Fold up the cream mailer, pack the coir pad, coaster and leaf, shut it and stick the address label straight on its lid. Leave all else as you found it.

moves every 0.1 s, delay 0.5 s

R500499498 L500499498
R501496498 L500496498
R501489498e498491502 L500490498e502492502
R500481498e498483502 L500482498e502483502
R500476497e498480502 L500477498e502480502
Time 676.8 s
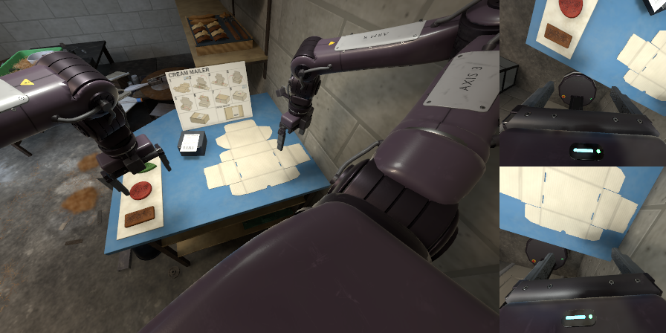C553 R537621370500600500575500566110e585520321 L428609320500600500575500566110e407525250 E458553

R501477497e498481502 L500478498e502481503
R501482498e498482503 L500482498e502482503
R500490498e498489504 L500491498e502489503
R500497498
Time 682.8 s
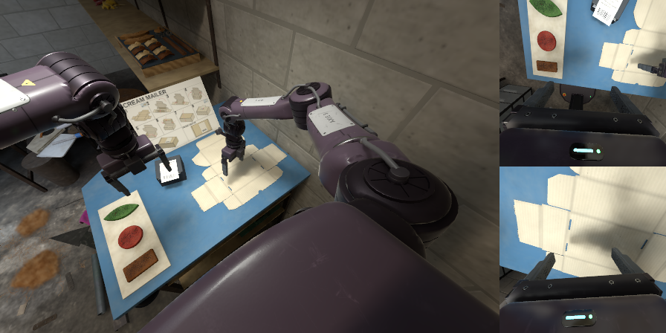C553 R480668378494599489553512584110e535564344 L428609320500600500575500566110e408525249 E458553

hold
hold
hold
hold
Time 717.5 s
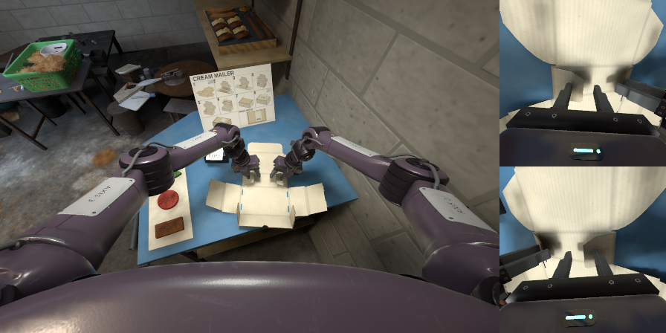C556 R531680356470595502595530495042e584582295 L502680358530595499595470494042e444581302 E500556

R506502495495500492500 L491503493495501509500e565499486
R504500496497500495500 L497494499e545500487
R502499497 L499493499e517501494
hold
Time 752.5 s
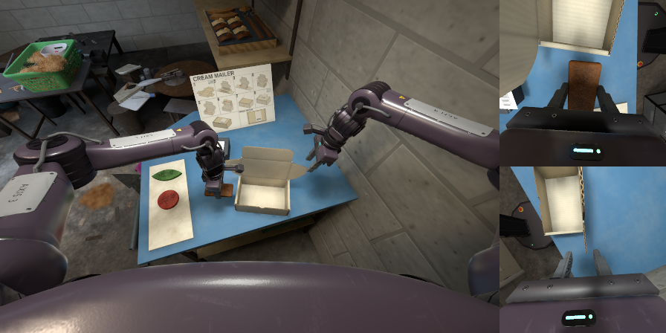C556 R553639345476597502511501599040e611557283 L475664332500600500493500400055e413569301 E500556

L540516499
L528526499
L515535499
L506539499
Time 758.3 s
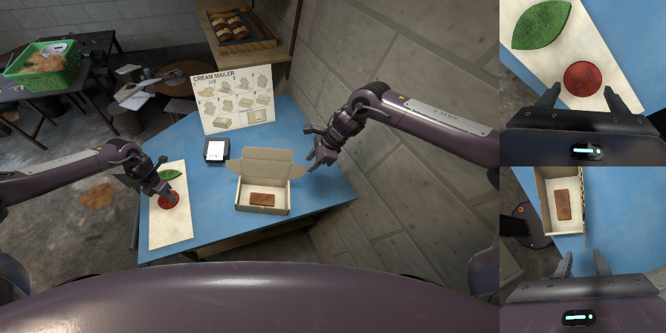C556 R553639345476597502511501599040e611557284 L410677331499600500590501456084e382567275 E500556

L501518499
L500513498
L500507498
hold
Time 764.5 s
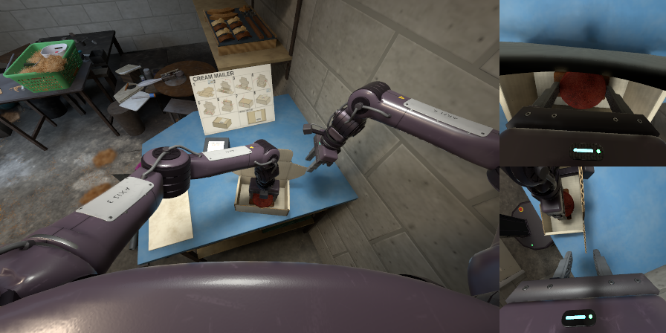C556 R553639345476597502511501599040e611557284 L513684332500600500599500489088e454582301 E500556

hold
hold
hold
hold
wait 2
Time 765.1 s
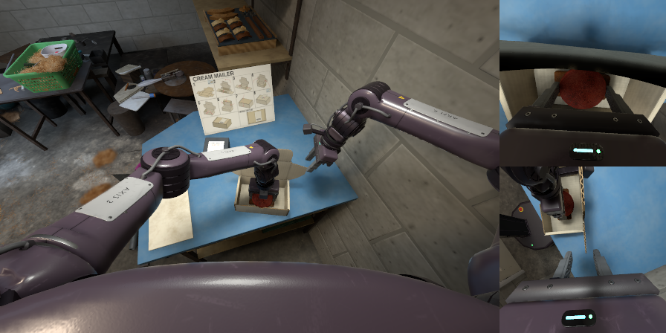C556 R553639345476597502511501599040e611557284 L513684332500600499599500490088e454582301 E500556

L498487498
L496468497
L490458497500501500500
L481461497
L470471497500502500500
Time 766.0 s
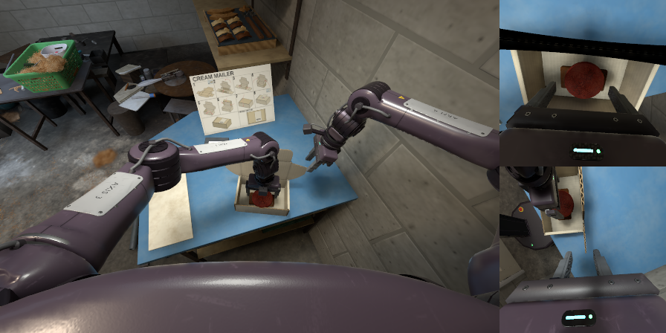C556 R553639345476597502511501599040e611557284 L510671331500600500599500489102e444577304 E500556

L448501503500511500500
L449503507500513500500
L450504510500515500500
L451505513500518500500
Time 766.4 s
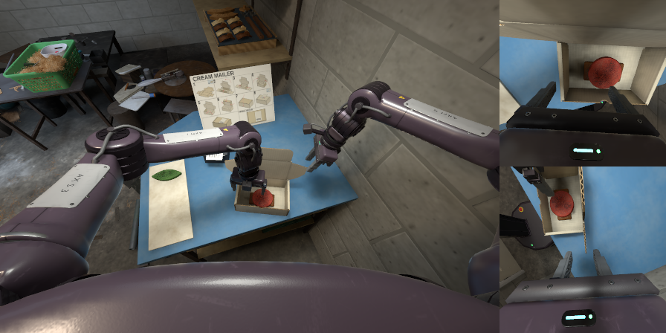C556 R553639345476597502511501599040e611557284 L495664331500600500599500484102e430571306 E500556

L451507516500520500500
L451507518500521500500
L452507519500521501500
L453508519500521500500
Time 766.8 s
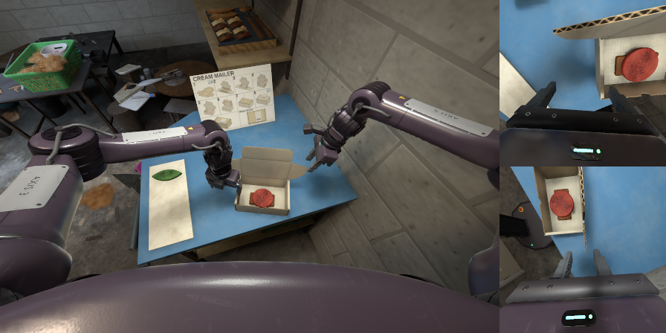C556 R553639345476597502511501599040e611557284 L473665333500600500595500468102e412568301 E500556

L452508518500521500500
L452507519501521500500
L453507519501522500500
L453507519501522500500e507499507
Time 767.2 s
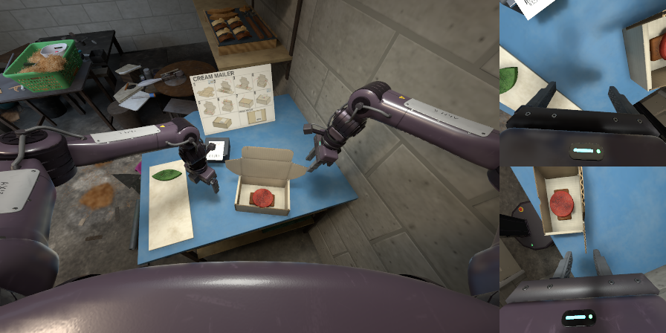C556 R553639345476597502511501599040e611557284 L449668342500600499579500439102e401564296 E500556

L453507519501521500500e511500509
L453507519500521501500
L454507518500522501500
L464505514501517500500
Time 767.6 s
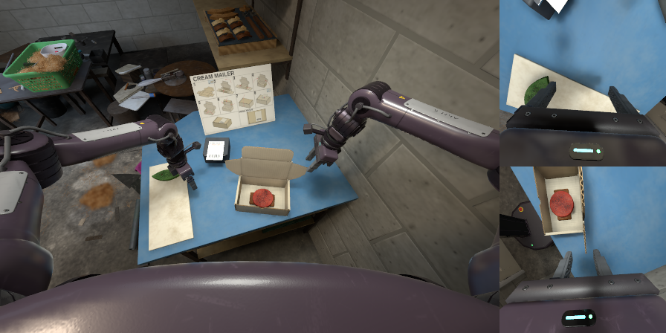C556 R553639345476597502511501599040e611557284 L428672351500600499555500417102e399563294 E500556

L483501506501508500500
hold
hold
hold
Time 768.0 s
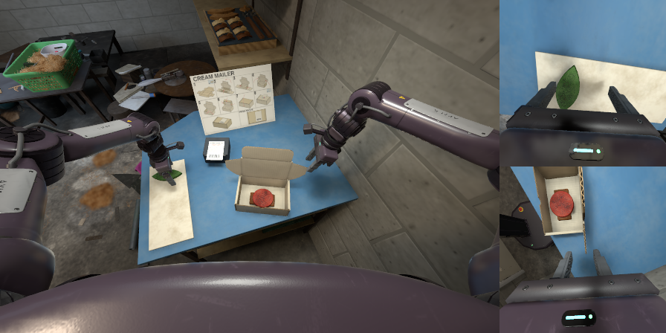C556 R553639345476597502511501599040e612557284 L410675358500600499530499405102e402563297 E500556

hold
hold
L502499497
hold
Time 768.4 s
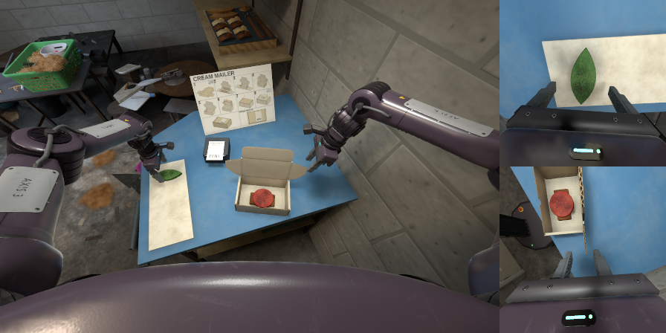C556 R553639344476597502511501599040e612557283 L400677362500600500514500401102e407566298 E500556

hold
hold
L502511499500500500480
L502522500
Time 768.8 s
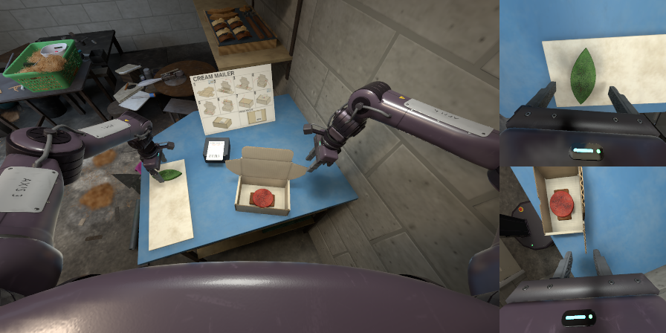C556 R553639344476597502511501599040e612557283 L400677363500600500514500401102e407566298 E500556

L502523499
L501517499
L501509497
L500501497501500500500
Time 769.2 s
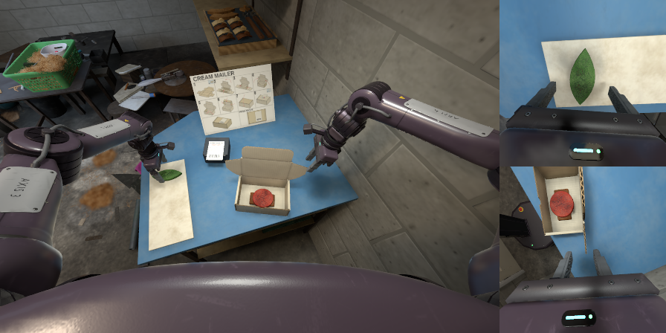C556 R553639345476597502511501599040e612557284 L401679363500600500515500401102e408567299 E500556

L500498497
hold
hold
hold
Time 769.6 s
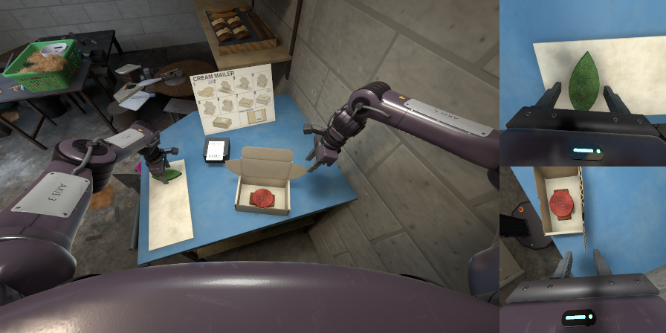C556 R553639344476597502511501599040e611557283 L401687363500600499514499401082e416576299 E500556

hold
hold
L501497496
hold
L500498496
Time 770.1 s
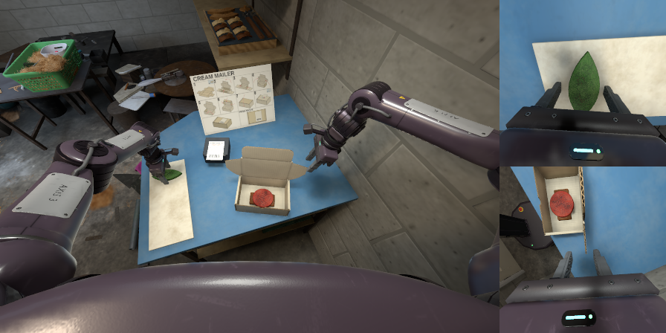C556 R553639344476597502511501599040e612557283 L401687363500600500514500401082e416576299 E500556

hold
hold
L501498497500500500460
L501498497500500500460
L501498497500500500460
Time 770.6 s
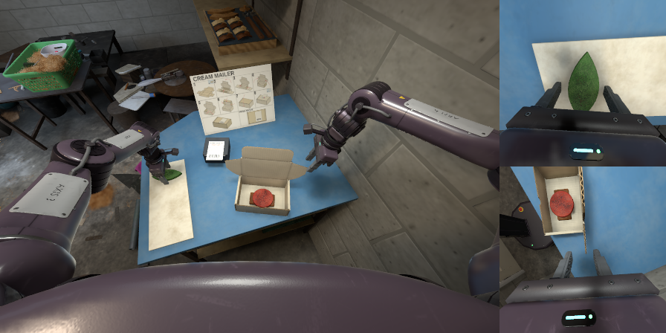C556 R553639344476597502511501599040e612557283 L401687363500600500514500401082e415575299 E500556

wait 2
L500498497500500500460
L500498497500500500460
L500498497500500500490
L500498497500500500490
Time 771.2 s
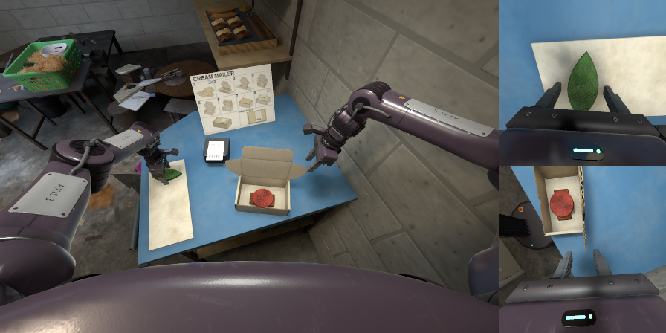C556 R553639344476597502511501599040e612557283 L401687363500600500514500401075e415575299 E500556

L501499497501500500490
hold
L500498497500500500500
hold
hold
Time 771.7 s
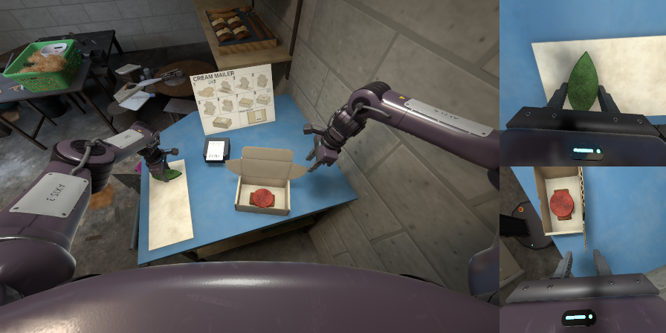C556 R553639344476597502511501599040e612557283 L401687363500600500514500401056e415575299 E500556

hold
L506486494
L513474491500501500500
L523473486500503500500
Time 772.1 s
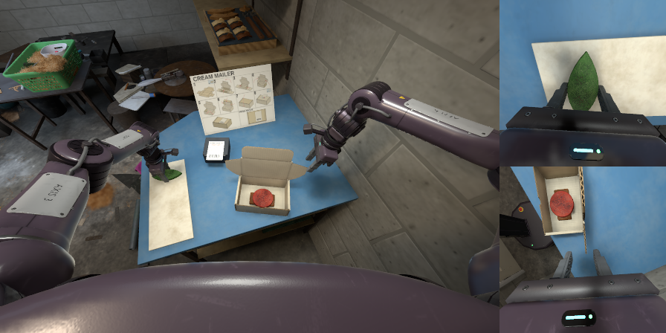C556 R553639345476597502511501599040e612557283 L401687363500600500514500401056e415575300 E500556

L534480481500504500500e482479496
L543484479500504500500
L547486477499504500500
L548488477499505500500
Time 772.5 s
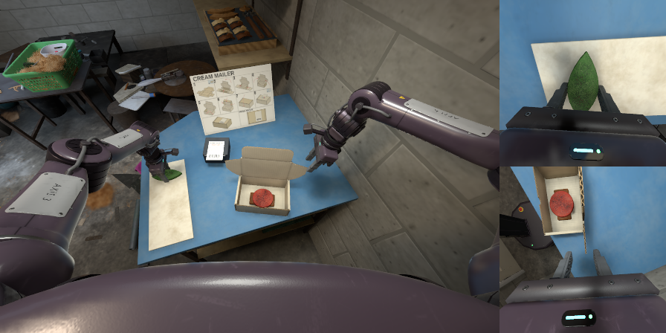C556 R553639344476597502511501599040e611557283 L402685362500600500514500401056e412572299 E500556

L548488477500505499500
L547488476500505499500
L546488476500505500500e509495507
L547488477500505500500e514497510
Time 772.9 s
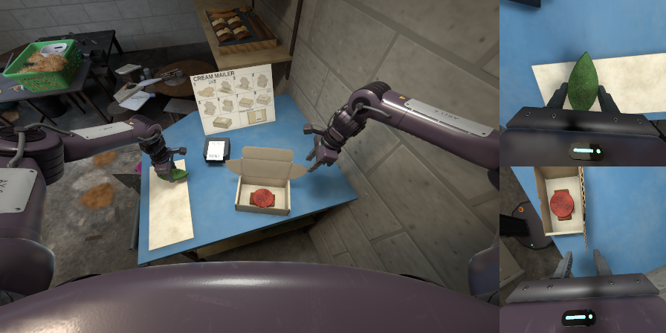C556 R554639345476597502511501599040e612557284 L419675354499600501509501400056e400561296 E500556

L547488478500504500500e515499510
L548489479499504500500e521500513
L549490481499504500500e525501514
L550493485500503500500e529504514
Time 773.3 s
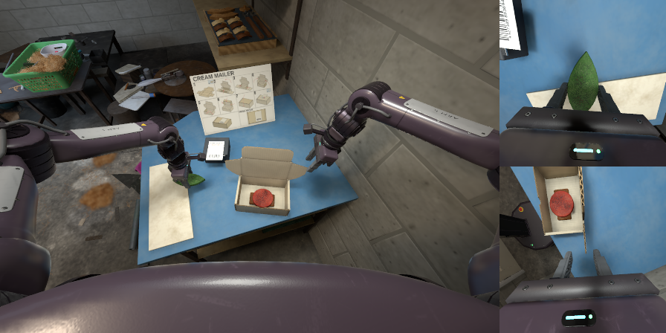C556 R553639345476597502511501599040e611557284 L439670344500600501501501400056e400559296 E500556

L550496489500502500500e536507515
L551498494500502500500e542506515
L553499497
L553499497500501499500
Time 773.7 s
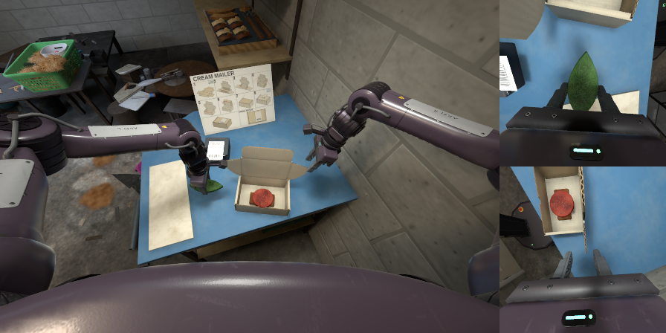C556 R553639345476597502511501599040e611557284 L460665335500600500494500400056e408558301 E500556

L552500497
L548505498
L542512498501501500500
L530522498
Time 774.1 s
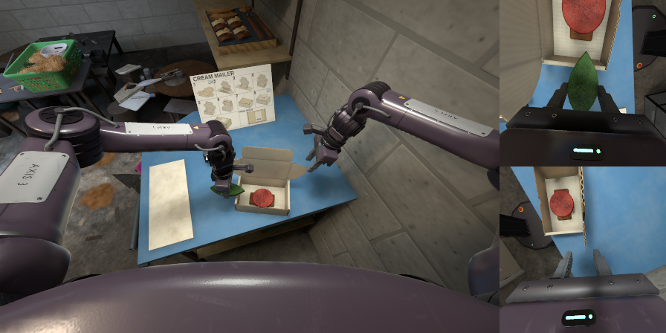C556 R553639345476597502511501599040e611557284 L483664332499600500491500400056e425561307 E500556

L519529499
L508530500
L501526500
L499514500e509506496
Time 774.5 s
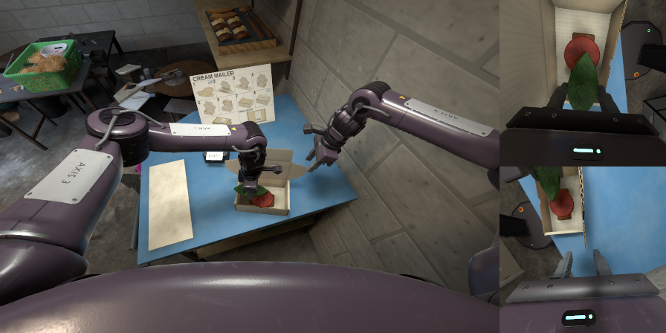C556 R553639345476597502511501599040e611557284 L505665331500600500490500400056e444565308 E500556

L499504499
hold
hold
hold
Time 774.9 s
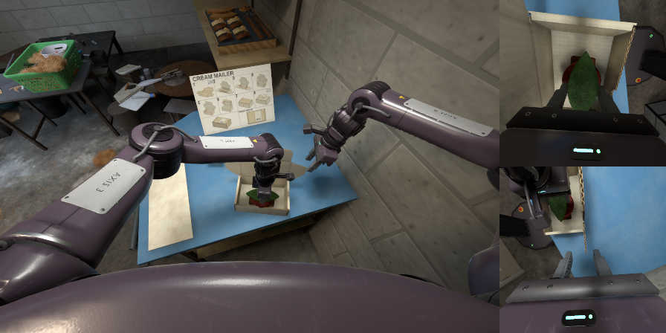C556 R553639345476597502511501599040e611557284 L513678331499600500490500401056e453573305 E500556

hold
L498499500
L497499501
hold
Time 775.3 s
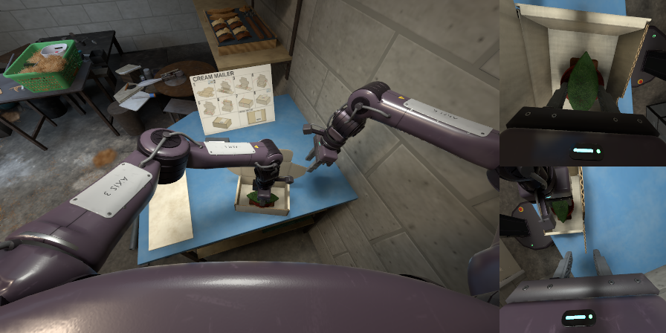C556 R553639345476597502511501599040e611557284 L513681331500600501490501401056e454573305 E500556

L498500499
hold
hold
L499499499500500500516
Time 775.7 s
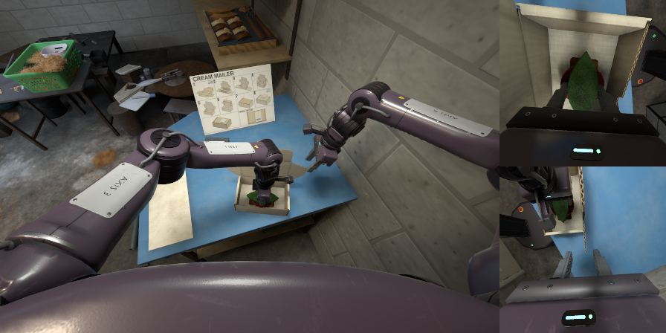C556 R553639345476597502511501599040e611557284 L513681332500600501490501401056e454573305 E500556

hold
hold
hold
hold
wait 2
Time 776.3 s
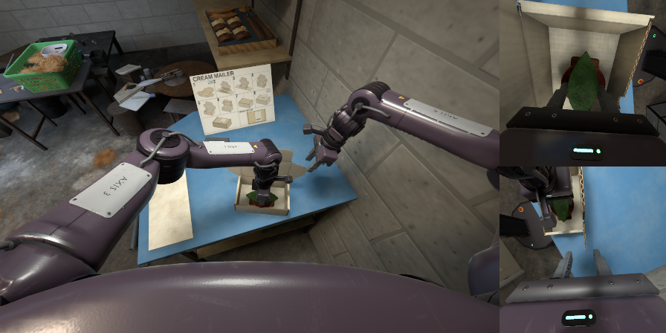C556 R553639345476597502511501599040e611557284 L512681332500600500490500401056e454573305 E500556

hold
L498497499
L496482498
L494463498500500499500
L486456498499500498500
L476459499499500497500
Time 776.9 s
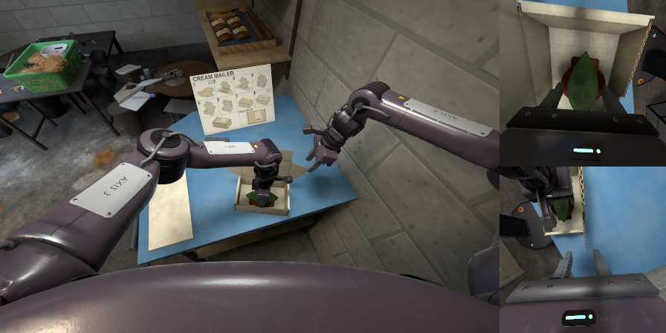C556 R553639345476597502511501599040e611557284 L512681332500600500490500401072e454573305 E500556

L466463500499500496500e456477504
L460467500499500495500
L458469501499500494500
L458470502499500494500
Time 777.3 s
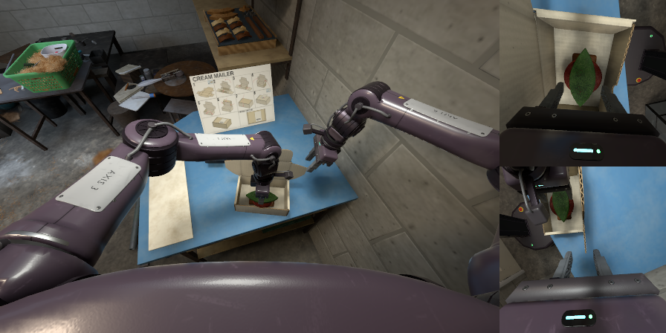C556 R553639345476597502511501599040e610557284 L509668332501600500490500401072e446567308 E500556

L459471505499500493500
L460473509499500492500
L466477516499500492500
L475482523499500493500
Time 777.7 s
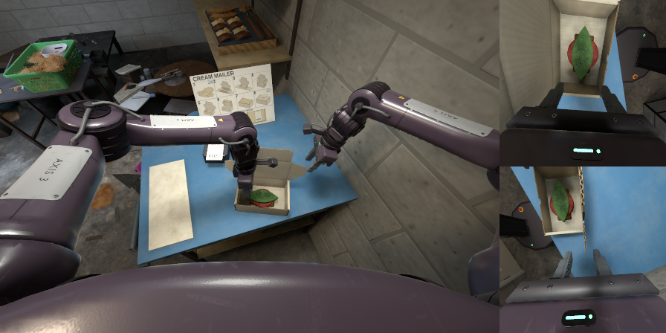C556 R553639345476597502511501599040e611557284 L494653332508600500490500401072e423557307 E500556

R497506501 L489492531499500496500e505495503
R495515503 L502503535e523499512
R493521503 L512516531500500500500e532506517
R491521502 L517527521
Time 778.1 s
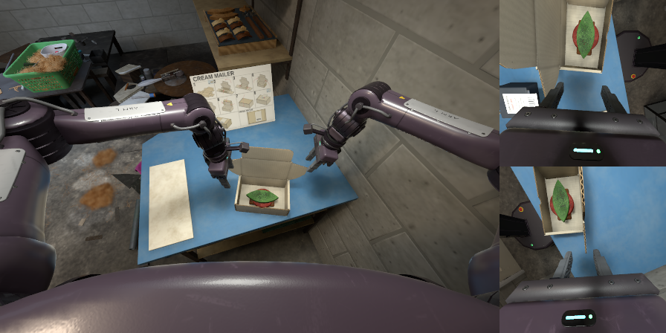C556 R553639345476597502511501599040e611557284 L479642336518598499490501401072e407553301 E500556

R493514500501500500500 L512522510
L504508501
R498498498
L499499497
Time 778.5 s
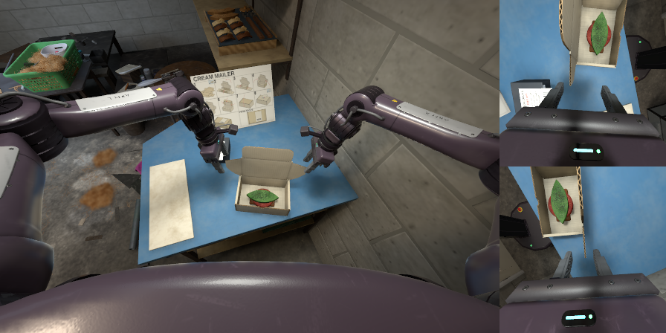C556 R552644346476597502511501599040e610558285 L476641350524597497490500401072e407551301 E500556

hold
hold
R500500500
R499500501 L501500499
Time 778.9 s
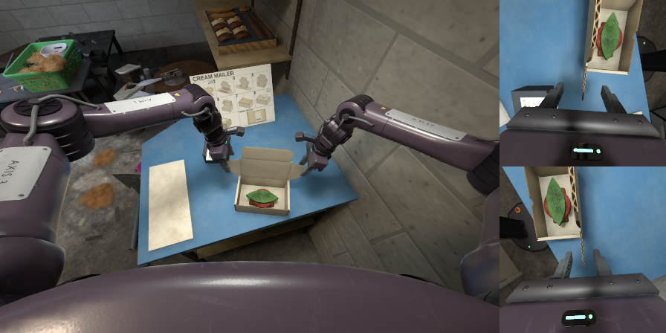C556 R549649346476597502511500599040e608561286 L480648354524597497490500401072e415555304 E500556

R499499500
hold
hold
R499499499500500500460 L499500499500500499460
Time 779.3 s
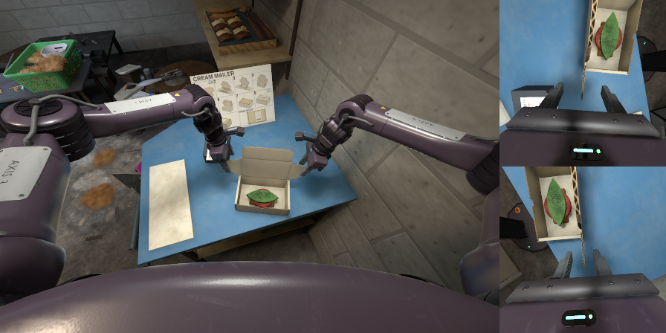C556 R549649346476597502511500599040e608561286 L480648354524597498490500401072e415555305 E500556

L499500499500500499460
L499499499500500500460
L499499498500500500460
L499499498500500500460
L500499498500500500460
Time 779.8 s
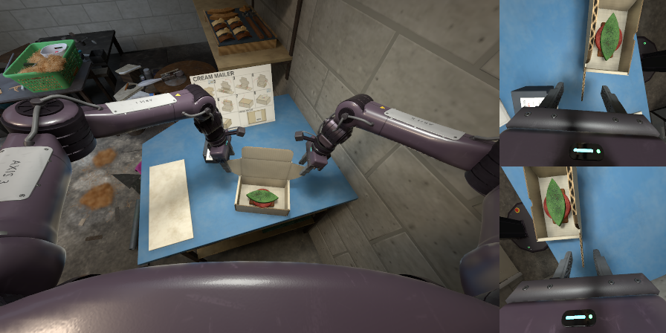C556 R549649347476597502511500599040e607561287 L480649354524597498490500401072e415555305 E500556

L500499499
hold
hold
hold
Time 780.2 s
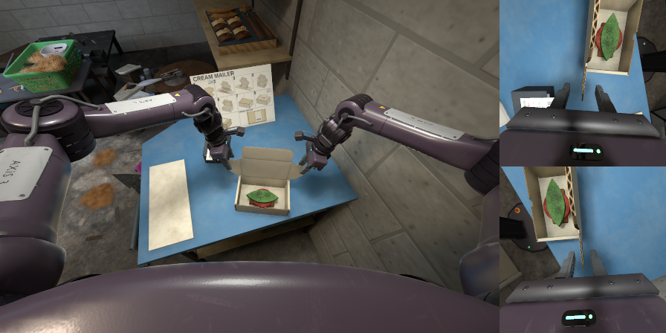C556 R549649347476597502511500599014e607561287 L480649354524597497490500401034e415555304 E500556

hold
hold
hold
hold
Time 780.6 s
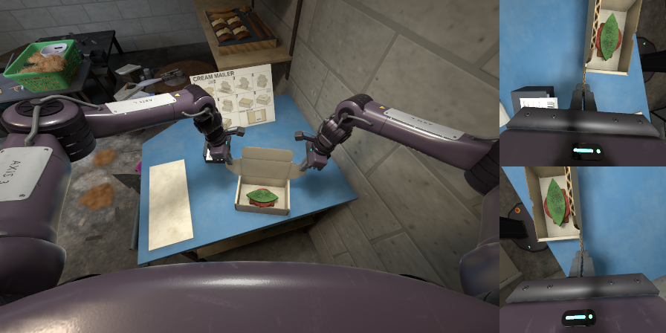C556 R549649347476597502511501599002e607561287 L480649354524597497490500401002e415555305 E500556

R500499498 L499499498
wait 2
R499499497500502500500 L498499497500498500500
R498498493500513500500 L498499493500488500500
R497498488500524500500 L498499489500477500500
R496498487500529500500 L499499487500472500500
R495499488500530500500 L501499487500471500500
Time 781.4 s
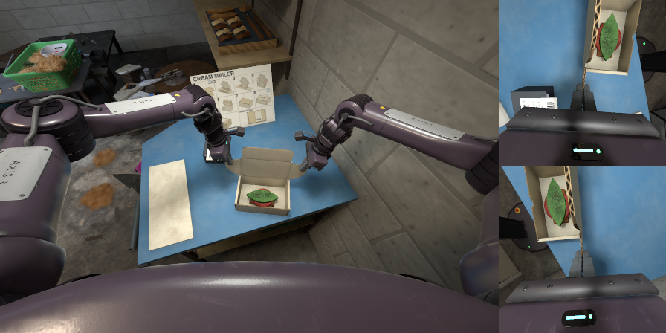C556 R549649347476597502511500599002e607561287 L480649354524597497490500401002e415555305 E500556

R494499490500530500500 L502499488500470500500
R494500491500530500500 L504500490500470500500e498506498
R493500492500530500500e498503502 L505500491500470500500e502505500
R492499492500530500500 L506500491500470500500e504507501
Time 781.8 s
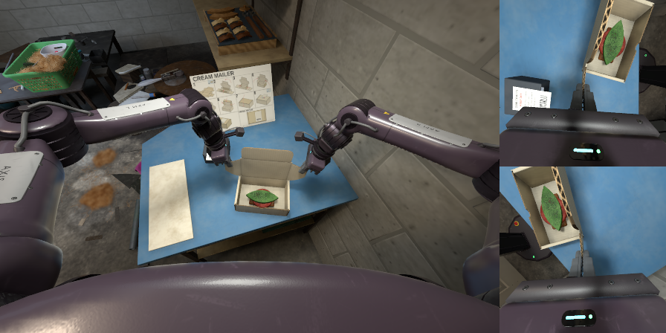C556 R548648343478597509540500592002e611563282 L480648350524597505519500402002e409558301 E500556

R491499493500530500500 L507499491500470499500e507508502
R490499494500530500500 L507499492500470500500e511508504
R489499495499529500500 L508500493500470500500e515507506
R489500496499529500500 L509500494500470500500
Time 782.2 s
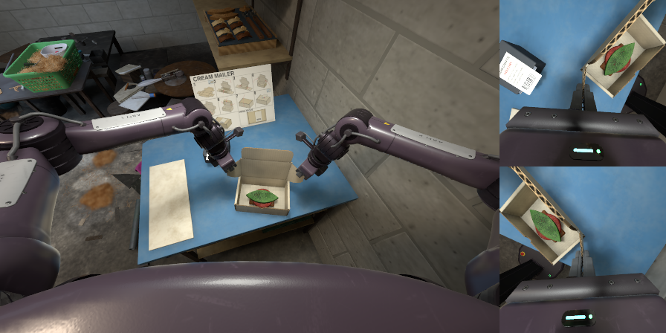C556 R546648339484597519576500565002e612565280 L482648346519597515560500420002e407561300 E500556

R489500497500530501500e480501518 L510500496500471500500
R488499498500530501500e479490522 L510499497500471499500
R489498500500530500500e476491523 L510499497500470499500e526499509
R489499501500528500500e476510515 L509499498500472500500e527494510
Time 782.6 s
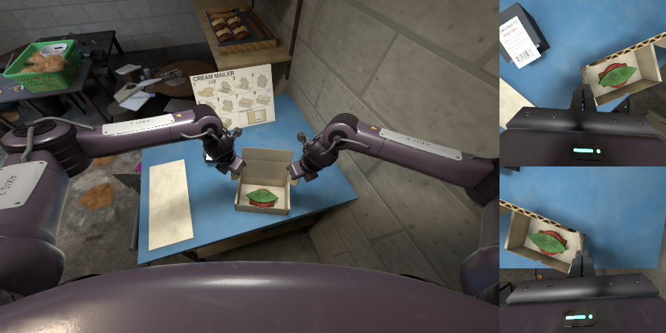C556 R542648338493597523595499530002e610566283 L485648344512597521586500449002e409564301 E500556

R493499500500517500500e485516505 L506499499500483500500e518495507
hold
hold
hold
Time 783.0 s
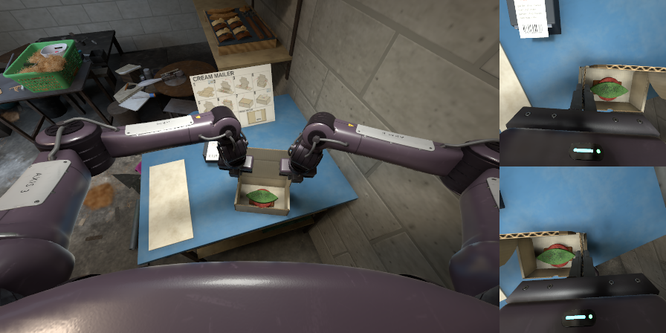C556 R537648337505597524598500480002e599565293 L490648342500597524600500498002e421566305 E500556

hold
hold
R503499498500489500538e509491497 L495500499500511500538
R508499497500477500500 L491500499500523500500
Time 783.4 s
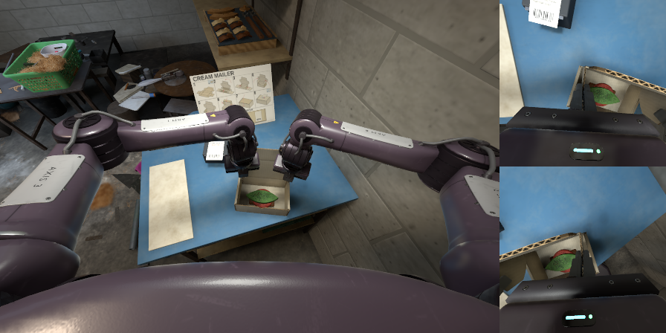C556 R535648337509597523594500466002e595569294 L492648342497597524599500513002e425564306 E500556

R511499497500469500500e524489485 L488499499501531500500
R512496498500467500500e523489484 L486496500500533500500
R512479499500476500500e519485487 L485480501499523500500
R510464499500485500500e513478492 L484465502498509498500
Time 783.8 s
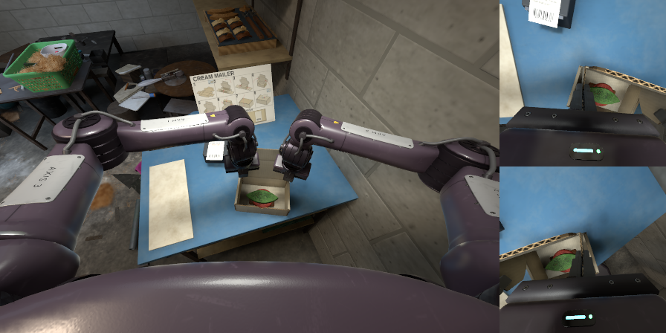C556 R536648337507597523596500472002e597568293 L491648342498597524600500506002e423564306 E500556

R507464499500484499500e508476496 L478470503492497496500
R505473499499480498500e506482497 L471485504486490494500
R502480501498476498500e503486499 L470499505484485492500
R500484502498473498500e501489501 L474510506485484492500e493499496
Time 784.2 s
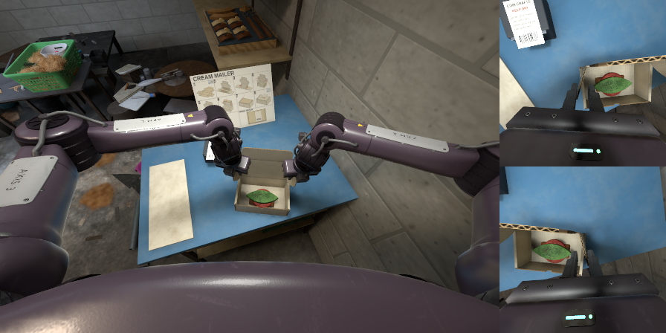C556 R540647337497597524599500512026e605564288 L486647343508597522594500466027e414562304 E500556

R500486501498472498500e500485503 L484525506489489495500e503504501
R501486500498472498500e499484503 L495534507495495497500e511512505
R502486500498472498500e497483504 L501525502498498499500
R501486499498472498500e495476505 L501508499
